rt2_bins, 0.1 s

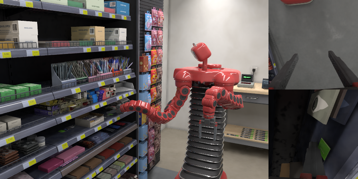R 520 -692 19, 14 -93 -35, -22 32 -92, 0. L 654 169 10, 0 0 -100, 0 100 0, 80. Camera 2225 481 633, -86 -47 -20, -48 88 0

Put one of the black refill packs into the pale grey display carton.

0 130 136 128 128 128 129 255 128 128 128 128 128 128 0
